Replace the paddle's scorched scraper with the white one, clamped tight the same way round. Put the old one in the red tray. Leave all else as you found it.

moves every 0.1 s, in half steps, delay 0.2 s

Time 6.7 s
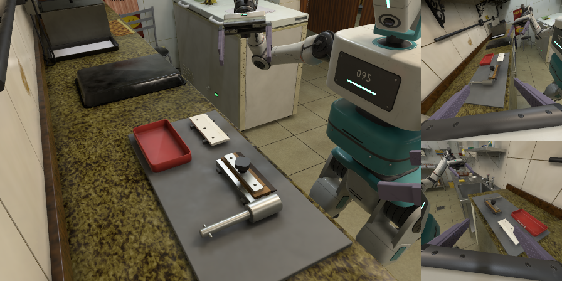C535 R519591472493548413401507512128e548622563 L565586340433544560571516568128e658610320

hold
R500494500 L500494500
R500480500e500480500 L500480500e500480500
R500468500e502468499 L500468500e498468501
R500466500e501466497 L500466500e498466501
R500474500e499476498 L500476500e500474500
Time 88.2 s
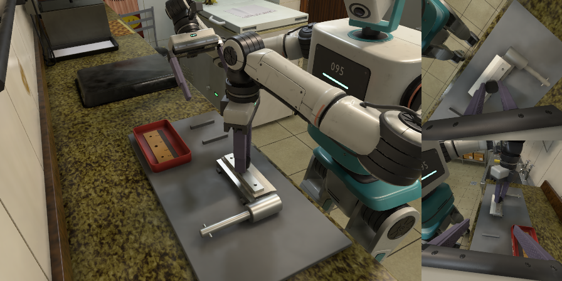C535 R495599441533567433410501457128e507605529 L511621390500600500468500405048e559571336

L500498500501454502500e504486500
L500498500500412500500
L500500500500394500500
L500500500500392500500
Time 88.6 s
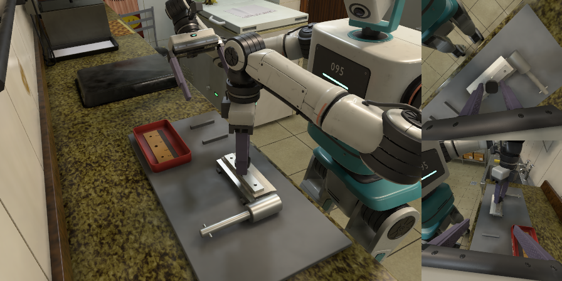C535 R495599441533567433410501457128e507605529 L511621390500600500503500400048e560569335

L500500500500392500500
L500500500500390500500e505482501
L500500500500390500500
L500500500502392499500
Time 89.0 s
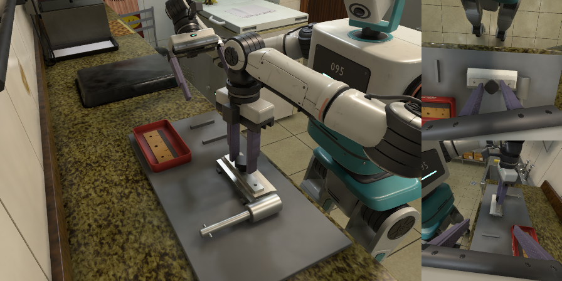C535 R495599441533567433410501457128e507605529 L511621390500600499576500435048e561566336

L500500500501392502500
L499500498500392500500
L500500500500392500500e506478503
L500500500500390500500
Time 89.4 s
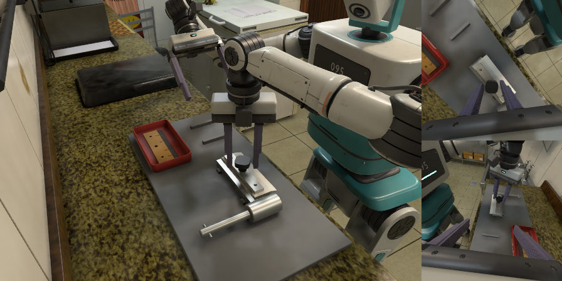C535 R495599441533567433410501457128e507605529 L511621390500600500599500513048e562563336

L500500500500390500500
L500500500500392500500
L500500500500392500500
L501500502500392500500e510476506
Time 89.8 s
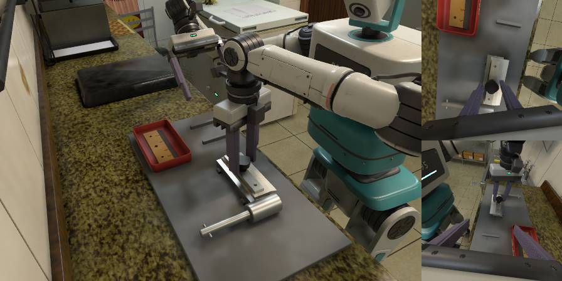C535 R495599441533567433410501457128e507605529 L511621390500600500557500582048e563559337

L500500500500392500500
L500498500500392500500
L500500500500392500500
L500500500500390500500
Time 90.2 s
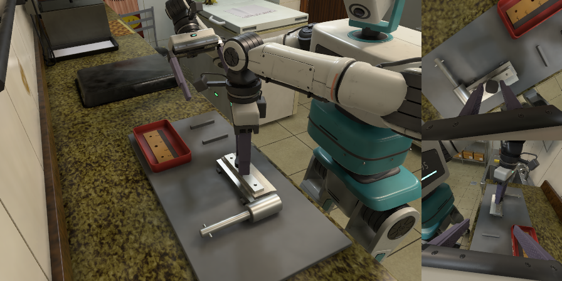C535 R495599441533567433410501457128e507605529 L511621390500600500477500597048e565554338

L500500500500390500500e509472511
L500500500500392500500
L500500500500392500500
L500500500500392500500
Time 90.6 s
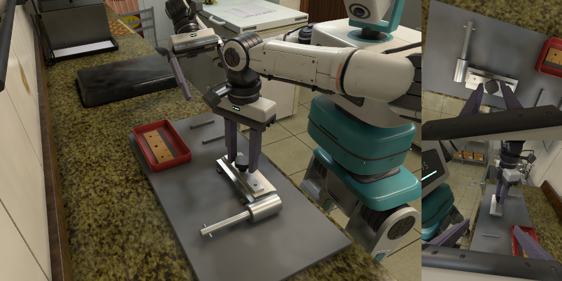C535 R495599441533567433410501457128e507605529 L511621390500600500412500548048e567549340

L500500500500392500500
L500500500499398498500
L500500500499438498500
L500498500500480500500
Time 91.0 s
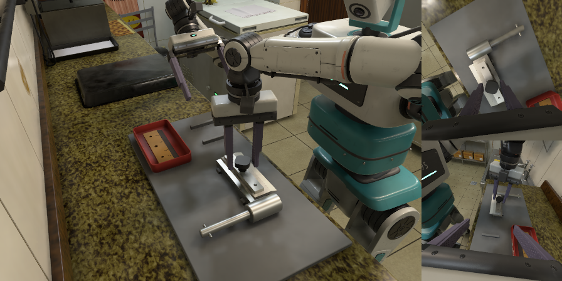C535 R495599441533567433410501457128e507605529 L511621390500600500405500469048e568544343

L500500500
L500500500500500500460
L500500500500500500460
L500500500500500500460
hold
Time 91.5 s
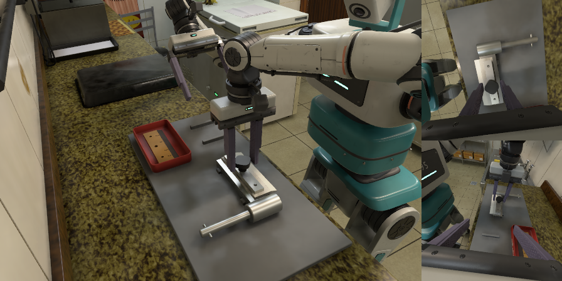C535 R495599441533567433410501457128e507605529 L511621390500600500408500460048e569543343

L500500500500502500460
L500500500500502500490
L500500500500508500490
L500500500500546500490
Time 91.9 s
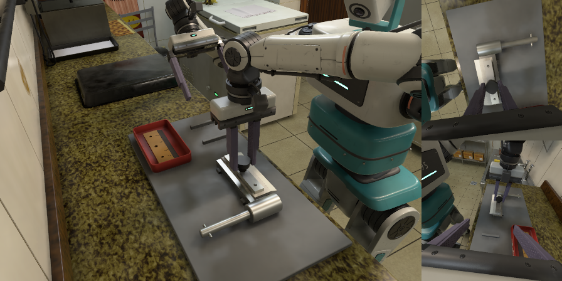C535 R495599441533567433410501457128e507605529 L511621390500600500408500461035e569543343

L500500500500588500500
L500500500500604500500e493520488
L500500500500608500500
L500500500500610500500
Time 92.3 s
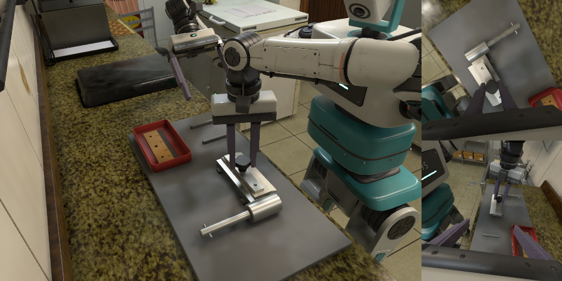C535 R495599441533567433410501457128e507605529 L511621390500600500401500515035e567547341

L500500500500608500500
L500500500500608500500
L500500500500608500500e495520491
L500500500500608500500
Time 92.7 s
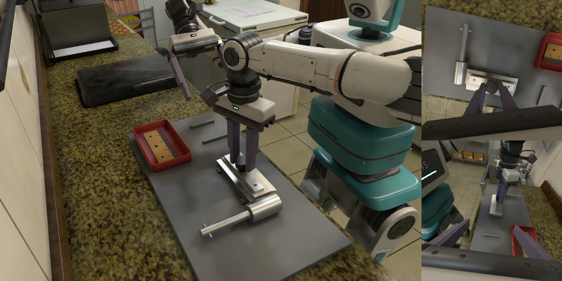C535 R495599441533567433410501457128e507605529 L511621390500600500445500584035e565553339

L502500499500610500500
L502500499500610500500
L502500499500608500500e495516496
L502500499500608500500
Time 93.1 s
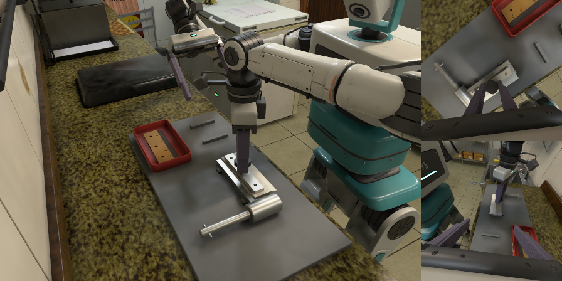C535 R495599441533567433410501457128e507605529 L511621390500600500525500597035e564557337

L502500499500610500500
L502500499500610500500
L502500499500608500500e496512498
L501500497500608500500
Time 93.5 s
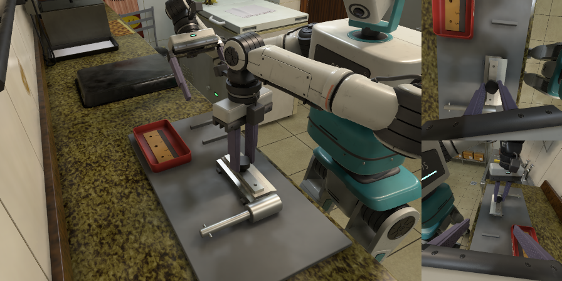C535 R495599441533567433410501457128e507605529 L511621390500600500589500546035e562562336

L501500497500608500500
L501500497500608500500
L499500498500610500500
L499500498500610500500
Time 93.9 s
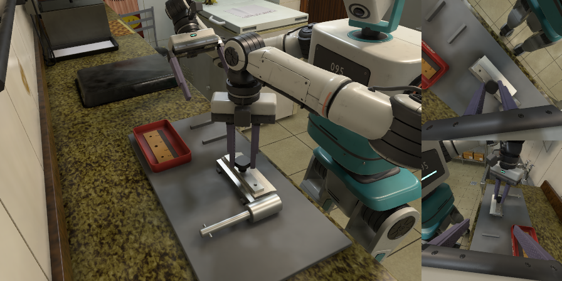C535 R495599441533567433410501457128e507605529 L511621390500600500594500465035e561565336

L499502498500608500500e497510499
L499502498500608500500
L499502498500608500500
L499502498500610500500
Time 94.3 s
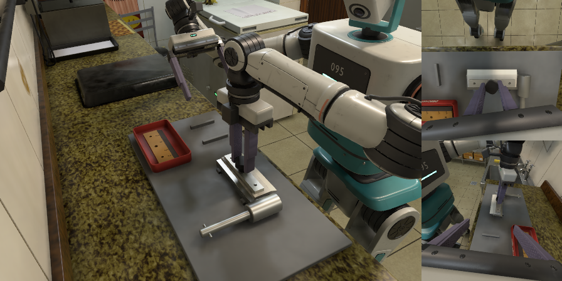C535 R495599441533567433410501457128e507605529 L511621390500600500546500411035e561568335

L499502498500602500500
L499502498500562500500
hold
L500500500498504501500
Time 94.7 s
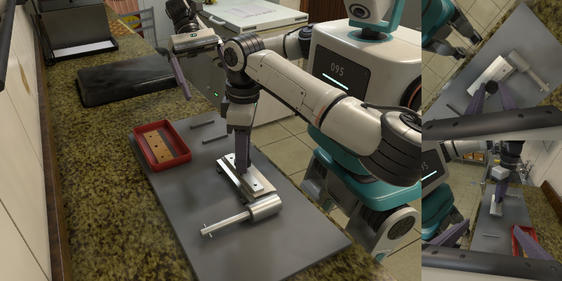C535 R495599441533567433410501457128e507605529 L511621390500600500470500405035e559571335

hold
L499500498500500500512
hold
hold
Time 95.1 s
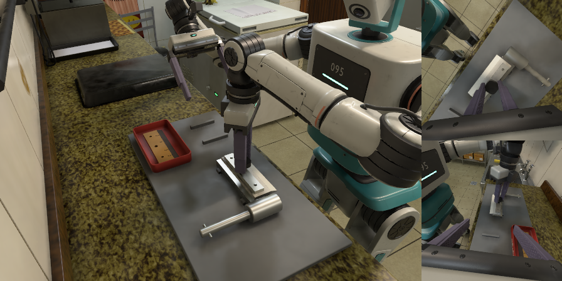C535 R495599441533567433410501457128e507605529 L511621390500600500468500405035e559571335

hold
L501500502500492500500
L501500502500452500500e503488501
L500500500500412500500
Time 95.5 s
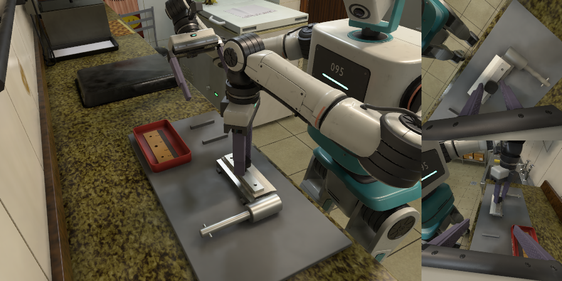C535 R495599441533567433410501457128e507605529 L511621390500600500470500405047e559571335

L500500500500396500500
L500500500500392500500
L500500500500390500500
L500500500500390500500e505482501
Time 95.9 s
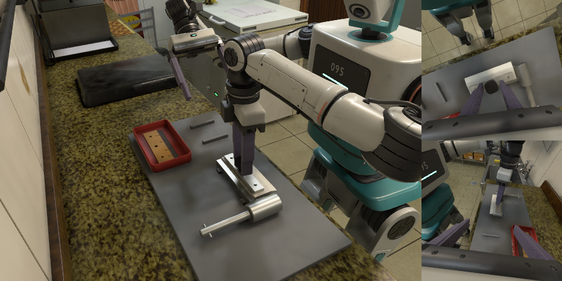C535 R495599441533567433410501457128e507605529 L511621390500600500543500410047e560568335

L498500501500392500500
L500500500500392500500
L501500502500392500500
L500500500501392502500e507480501
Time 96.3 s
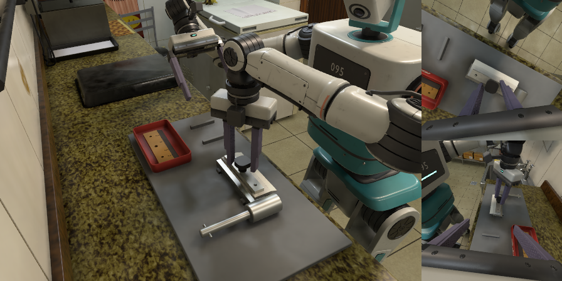C535 R495599441533567433410501457128e507605529 L511621390500600500596500471047e561565336

L500500500501390502500
L500500500500390500500
L500500500500392500500
L500500500500392500500e507478505
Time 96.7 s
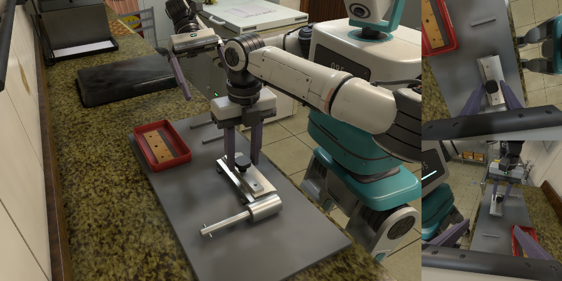C535 R495599441533567433410501457128e507605529 L511622390500600500585500552047e562561336

L500500500500392500500
L500498500500392500500
L500500500500392500500
L500500500500390500500
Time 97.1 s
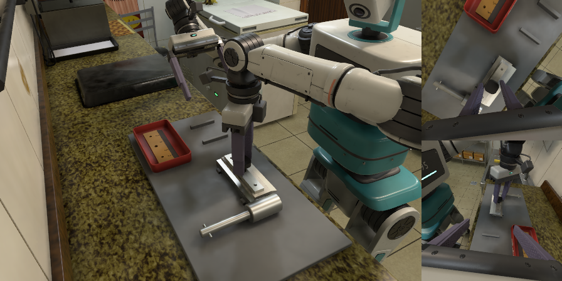C535 R495599441533567433410501457128e507605529 L511621390500600500529500596047e564558337

L500500500500390500500e508476507
L500500500500392500500
L500500500500392500500
L500500500500392500500
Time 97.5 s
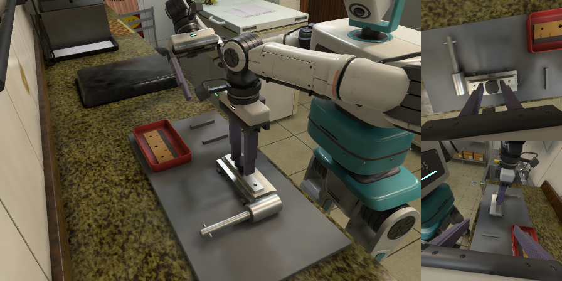C535 R495599441533567433410501457128e507605529 L511621390500600500448500585047e565553338

L500500500500392500500
L501500502500392500500e511470515
L500500500500392500500
L500498500500398500500
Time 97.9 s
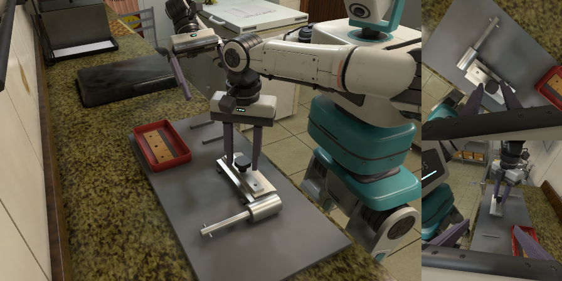C535 R495599441533567433410501457128e507605529 L511622390500600500402500519047e567549340

L500500500500436500500
hold
hold
L500500500500500500460
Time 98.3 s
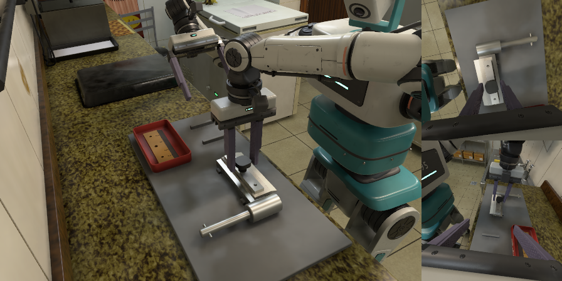C535 R495599441533567433410501457128e507605529 L511621390500600500408500460047e569544343

L500500500500500500460
L500500500500500500460
hold
L500500500500500500464
hold
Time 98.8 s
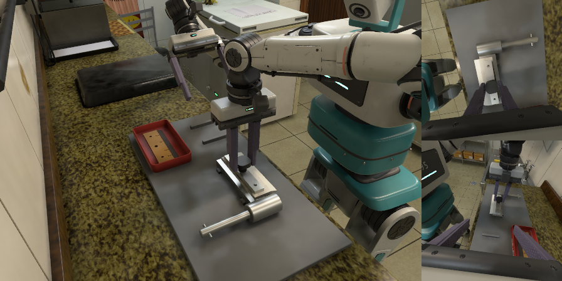C535 R495599441533567433410501457128e507605529 L511621390500600500408500460035e569544343

L500500500500508500500
L500500500500548500500
L500500500500588500500
L500500500500606500500
L500500500500608500500
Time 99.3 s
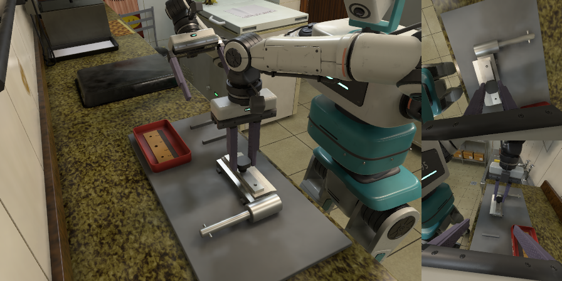C535 R495599441533567433410501457128e507605529 L511622390500600500401500485035e568546341

L500500500500608500500
L500500500500608500500e493518492
L500500500500610500500
L500500500500610500500
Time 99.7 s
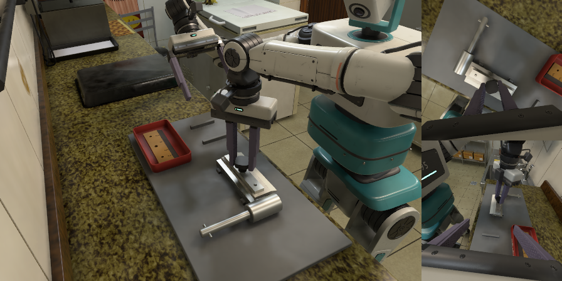C535 R495599441533567433410501457128e507605529 L511622390500600500422500562035e566552339

L500500500500608500500
L500500500500608500500
L500500500500610500500
L500500500500610500500e497514495
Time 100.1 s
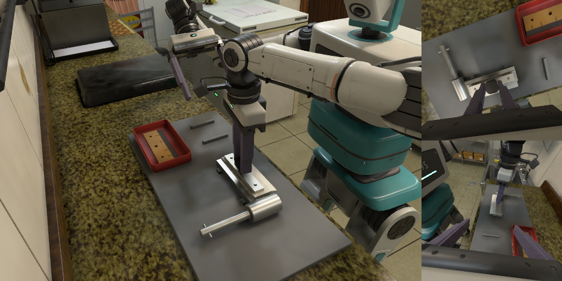C535 R495599441533567433410501457128e507605529 L511622390500600500494500600035e564557337

L500500500500608500500
L500500500500608500500
L500500500501608502500
L500500500501610502500
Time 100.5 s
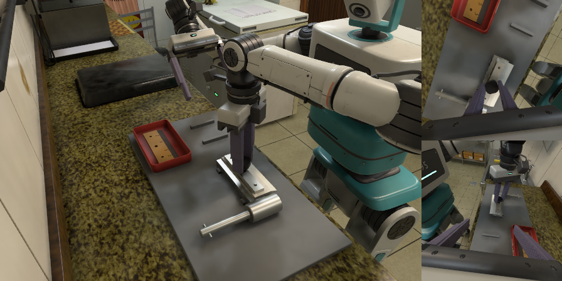C535 R495599441533567433410501457128e507605529 L511622390500600500570500571035e562561336

L500500500500610500500e496514498
L500500500500608500500
L500500500500608500500
L500500500500610500500
